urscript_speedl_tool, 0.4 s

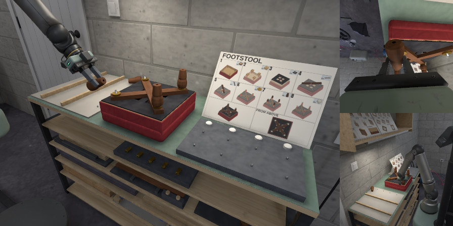R -274 283 716, 63 74 -23, 33 1 94, 32. Base. Camera 457, 1 51 86, 100 -2 0

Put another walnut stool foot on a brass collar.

speedl(in_tool([-0.097, 0.026, -0.004, -0.08, -1.20, -0.04]), a=5)
rq_move(255)
set_base([0.000, 0.000, 0.000])
